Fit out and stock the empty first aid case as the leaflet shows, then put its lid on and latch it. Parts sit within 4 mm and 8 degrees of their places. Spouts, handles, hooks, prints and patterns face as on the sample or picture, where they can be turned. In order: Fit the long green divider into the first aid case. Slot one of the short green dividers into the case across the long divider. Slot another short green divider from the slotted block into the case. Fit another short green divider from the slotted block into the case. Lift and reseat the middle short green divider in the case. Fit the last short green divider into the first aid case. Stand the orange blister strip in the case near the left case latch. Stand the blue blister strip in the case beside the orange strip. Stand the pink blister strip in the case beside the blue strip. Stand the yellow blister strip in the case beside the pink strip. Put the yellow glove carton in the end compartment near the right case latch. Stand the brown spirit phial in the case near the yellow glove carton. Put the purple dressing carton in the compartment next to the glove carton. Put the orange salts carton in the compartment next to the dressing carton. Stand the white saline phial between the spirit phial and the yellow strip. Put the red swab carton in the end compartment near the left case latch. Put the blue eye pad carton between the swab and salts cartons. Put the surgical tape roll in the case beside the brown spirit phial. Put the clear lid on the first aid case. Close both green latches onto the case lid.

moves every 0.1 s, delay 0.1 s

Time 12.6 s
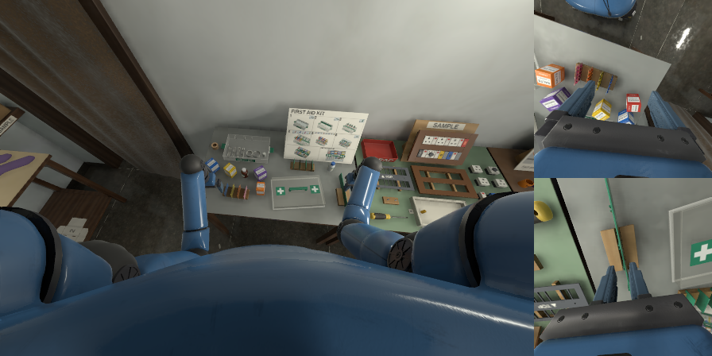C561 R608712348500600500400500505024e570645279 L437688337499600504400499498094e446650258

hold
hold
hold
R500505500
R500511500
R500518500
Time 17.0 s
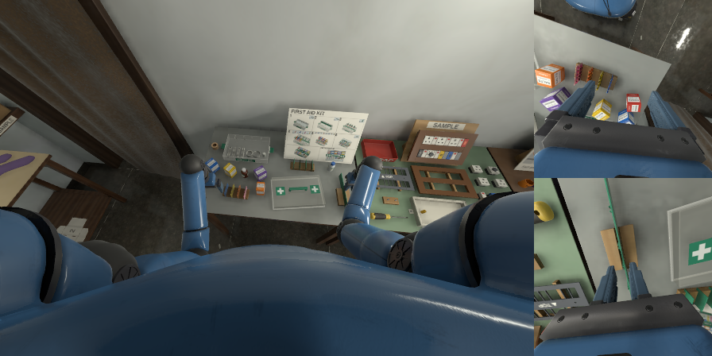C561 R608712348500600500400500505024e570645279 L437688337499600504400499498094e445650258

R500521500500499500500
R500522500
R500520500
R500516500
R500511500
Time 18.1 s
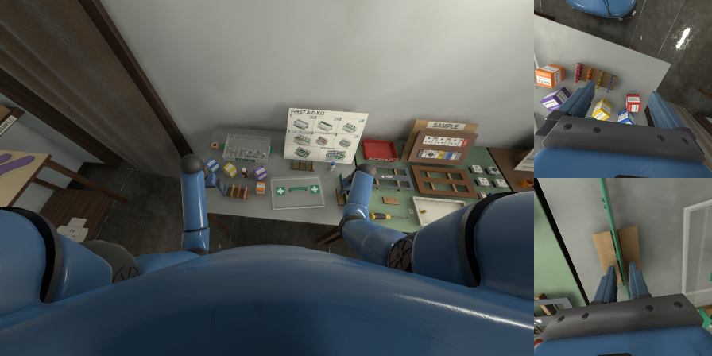C561 R608726348500600500400500504024e571644281 L437688337499600504400499498094e445650258

hold
hold
hold
hold
hold
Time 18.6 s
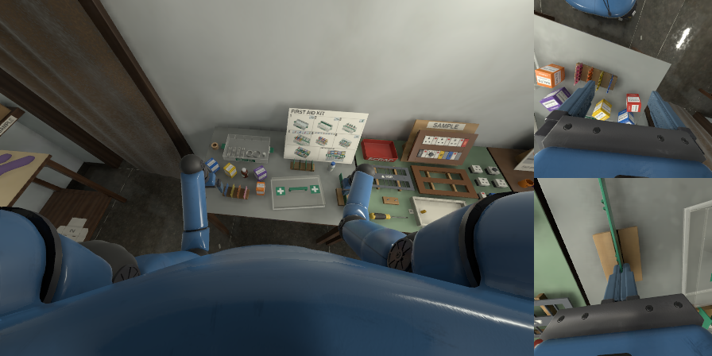C561 R608726348500600500400500504002e571644281 L437688337499600504400499498094e445650258

R500494500
R500486500
R500475500
R499466500500499500500
R496463504500495500500
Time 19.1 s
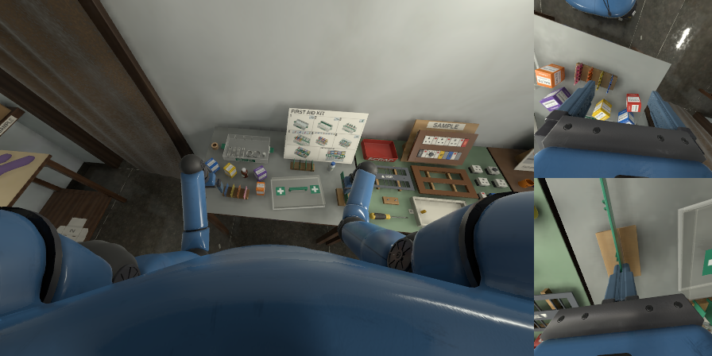C561 R608720348500600500400500504002e570644280 L437688337499600504400499498094e445650258

R491465509500490500500
R483472518500481501500
R476481526501472501500
R472489530501467501500 L500500500
R472494529501467501500
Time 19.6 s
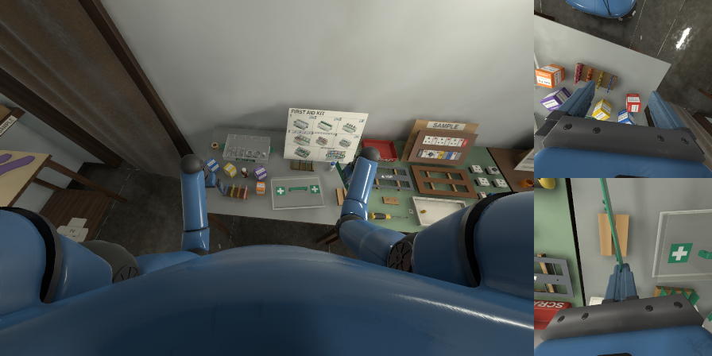C561 R601703356499600501403500475002e569644283 L437687337499600504400499498094e445650258

R479496523501475500500
R487498514501485500500
R494499506501493501500
R498499501
hold
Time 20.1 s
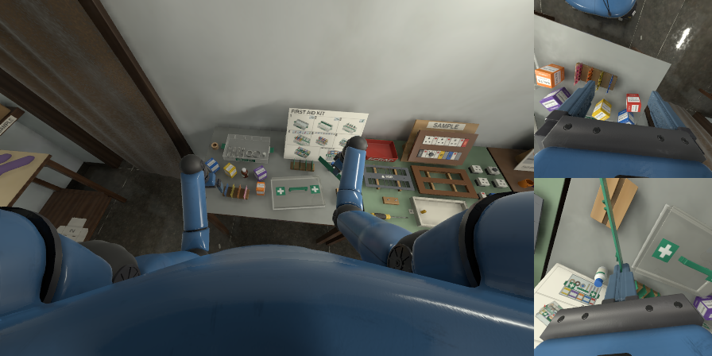C561 R591701366498600502421499439002e567641289 L437688336499600504400499498094e446650258

hold
hold
B503500507
B508501518
B514501531
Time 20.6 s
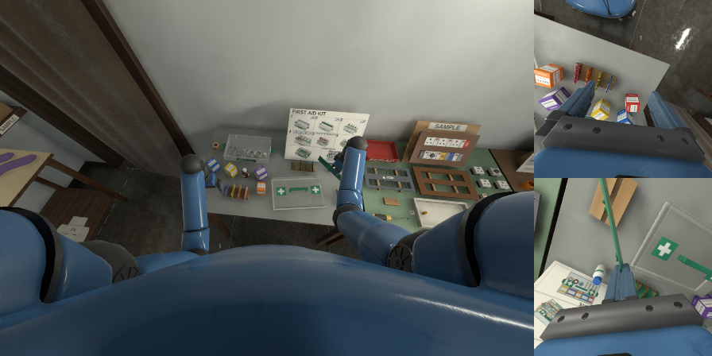C561 R591701367498600502421499439002e567641289 L437687337499600504400499498094e445650258

B520502542
B525503552
B528503560
B530503567
B532504572
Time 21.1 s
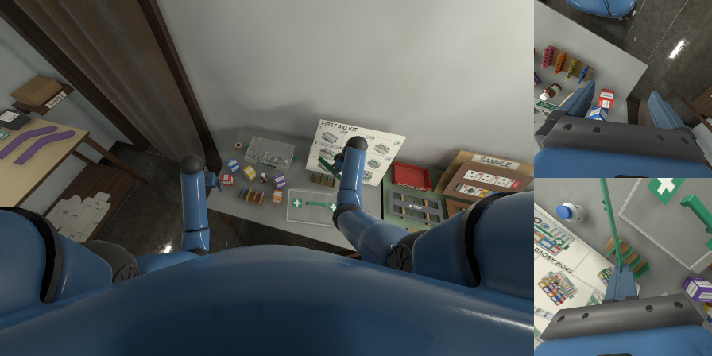C561 R591702366498600502421499439002e567641289 L437688336499600504400499498094e445650257

B533505574
B533505574
R499499500 B532504571
B530504566
B527503559
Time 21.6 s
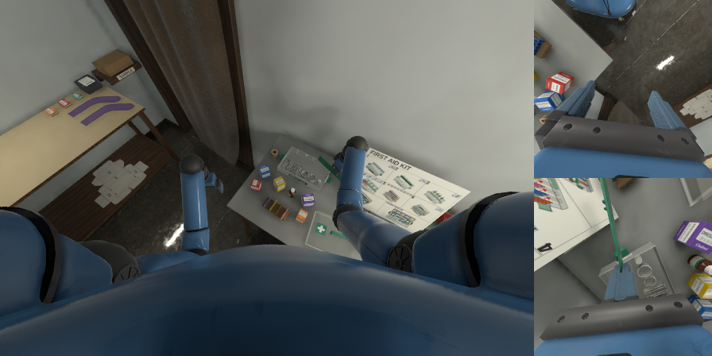C561 R591701366498600502421499439002e569641286 L437688336499600504400499498094e446650257

B522502550
B517502540
B513501529
B508500516
hold
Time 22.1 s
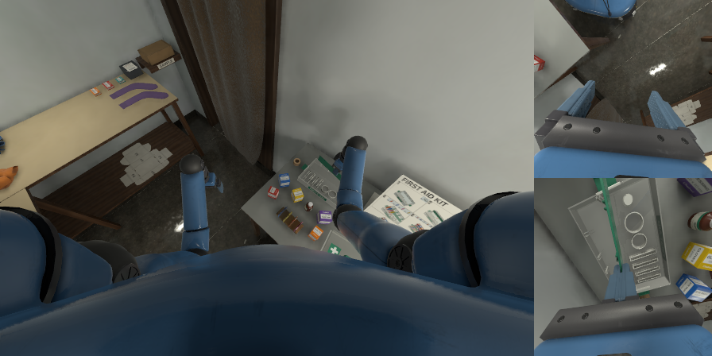C561 R591701366498600502420499439002e568641288 L437688336499600504400499498094e446650257

hold
hold
hold
hold
hold
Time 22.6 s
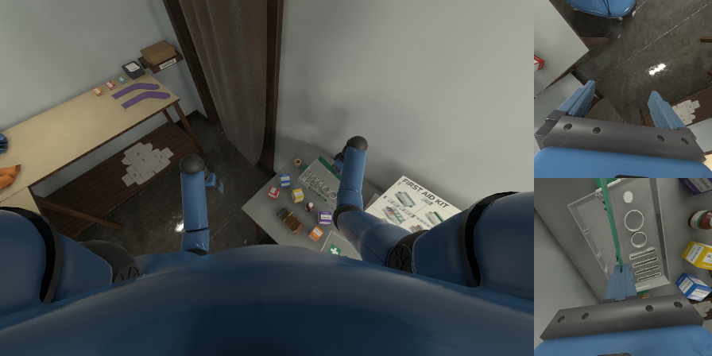C561 R591701367498600502420499439002e567641290 L437687337499600504400499498094e445650258

hold
hold
hold
R499502502500497500500
R496505505500494500500
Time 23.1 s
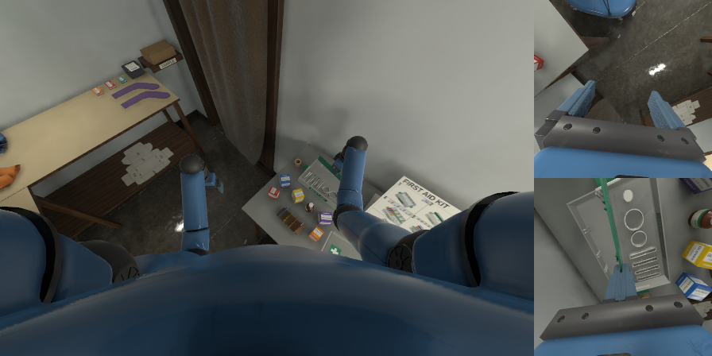C561 R591701366498600502421499439002e567641289 L437688336499600504400499498094e445650258

R495511507501493500500
R495517508501492500500
R496520506501494500500
R498520504501496500500
R499516502
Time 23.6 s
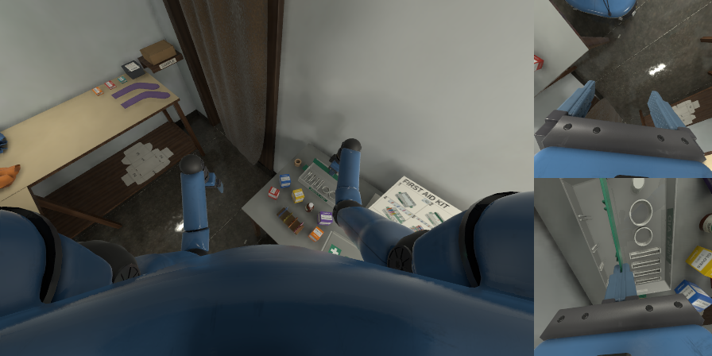C561 R589710370497600502429500429002e567639292 L437688336499600504400499498094e446650258

R500510500
hold
hold
R499500500
hold
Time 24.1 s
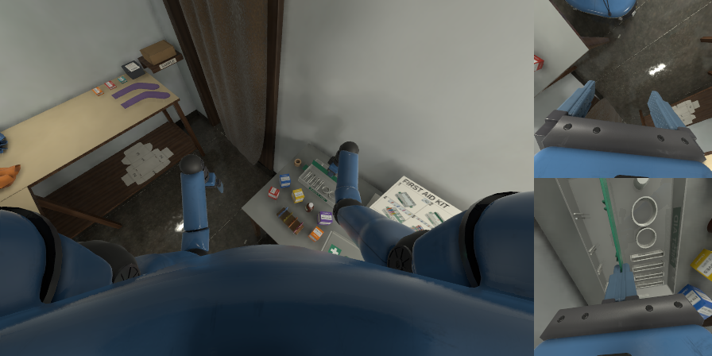C561 R589714370497600503430500429002e568639294 L437688336499600504400499498094e445650258

hold
R499500501499499500500
R498501502499498500500
R499503502
R500505500
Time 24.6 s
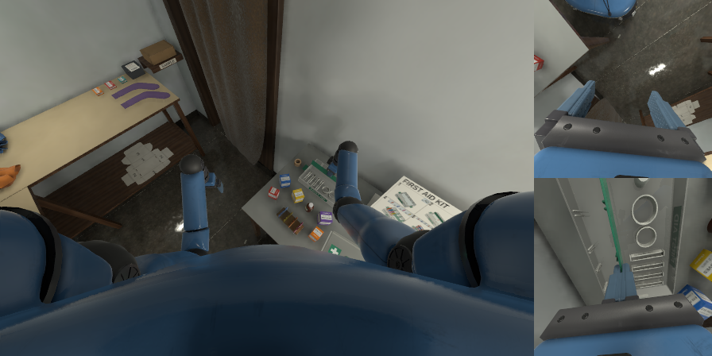C561 R588714371497600502431499427002e567638295 L437688336499600504400499498094e445650258

R501505498
R502504497
R502504497499500499500
R501504499498500499500
R500504500499500499500
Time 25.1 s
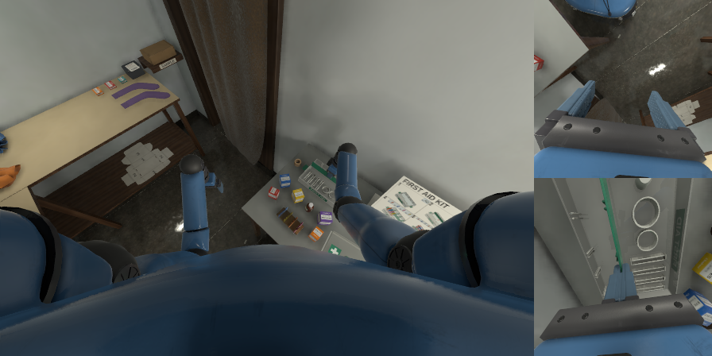C561 R589717370498600501431499427002e568638296 L437687337499600504400499498094e445650258

R500505501499500499500
R499506500499500499500
R499506500
R499507500
R499507500
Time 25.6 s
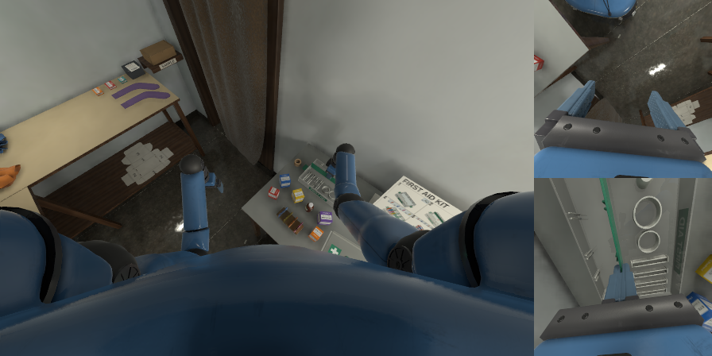C561 R589720371499600500431499427002e568636298 L437688337499600504400499498094e445650258

R500508499
R500508499
R499507500
R499507500
R499507500
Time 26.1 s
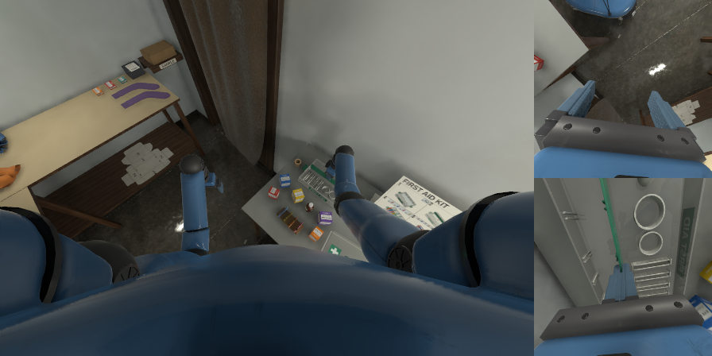C561 R589723371499600500431499427002e568636299 L437688337499600504400499498094e445650258

R500507499
R500507499
R499508500
R499508500
R500507500
